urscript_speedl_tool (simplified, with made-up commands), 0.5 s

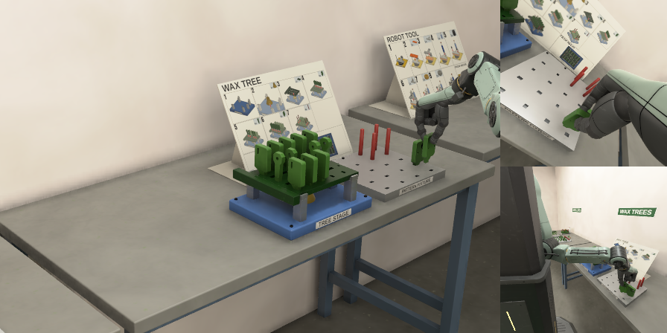R 514 755 2084, -1 100 8, -70 -6 71, 0, tips 19 42 148, 21 72 150, 8 52 80, -13 49 71. Base. Camera 863, 1 38 93, 100 -2 0

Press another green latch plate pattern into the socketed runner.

speedl(in_tool([0.154, 0.026, -0.053, -0.03, 0.04, -0.69]), a=5)
rq_move(255)
set_thumb([0.000, 0.000, 0.000])
set_index([0.000, 0.000, 0.000])
set_middle([0.000, 0.002, -0.007])
set_ring([0.000, 0.002, -0.007])
set_base([0.000, 0.000, 0.000])
